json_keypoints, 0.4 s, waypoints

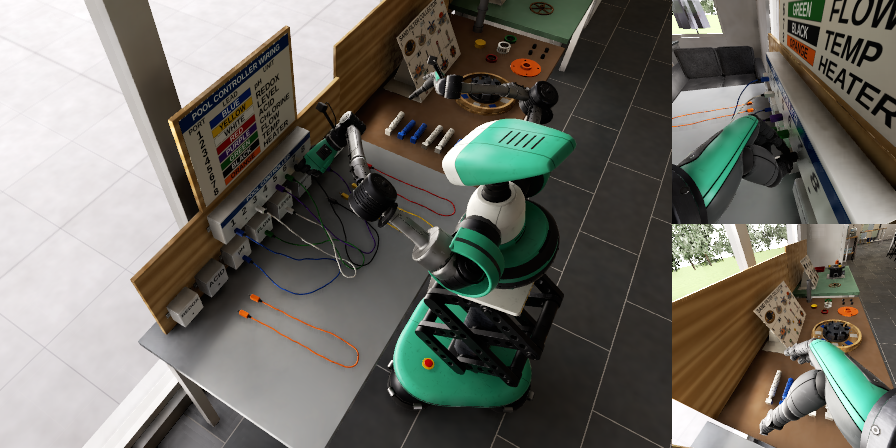R 495 -399 264, 70 1 -71, 0 -100 0, 96, tips 15 -12 123, 21 106 124, 4 106 125, -13 107 122, -28 104 102. L 666 93 214, 60 3 -80, 4 -100 0, 0, tips 13 -37 123, 16 -59 126, 7 -45 62, -10 -43 56, -22 -42 51. Base. Camera -15 975 1353, 32 -52 -79, -85 -53 0
{"right": {"points": [410.0, -399.9, 348.9, 494.3, -341.2, 263.9, 494.8, -457.2, 263.5], "thumb": [15.0, -12.1, 123.0], "index": [21.1, 105.7, 124.2], "middle": [4.0, 106.4, 125.3], "ring": [-12.5, 106.8, 121.6], "little": [-28.2, 104.4, 102.2]}, "left": {"points": [594.0, 89.5, 309.8, 666.3, 82.7, 213.8, 665.6, 102.7, 213.8], "thumb": [12.8, -36.9, 123.1], "index": [16.0, -59.2, 126.0], "middle": [6.9, -44.5, 62.4], "ring": [-10.3, -43.3, 55.8], "little": [-22.1, -41.9, 50.9]}, "base": [0.0, 0.0, 0.000]}

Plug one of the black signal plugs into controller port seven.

{"right": {"points": [410.1, -400.1, 348.7, 494.3, -341.4, 263.7, 494.9, -457.4, 263.3], "thumb": [14.9, -12.0, 123.1], "index": [21.1, 105.6, 124.3], "middle": [3.9, 106.3, 125.3], "ring": [-12.6, 106.7, 121.6], "little": [-28.2, 104.3, 102.2]}, "left": {"points": [595.2, 89.1, 310.4, 667.6, 80.4, 214.4, 666.7, 103.7, 214.5], "thumb": [12.4, -34.4, 123.6], "index": [14.8, -62.3, 126.0], "middle": [6.8, -44.5, 63.0], "ring": [-10.4, -43.0, 55.9], "little": [-21.7, -41.9, 51.0]}, "base": [-0.1, 0.0, 0.000]}
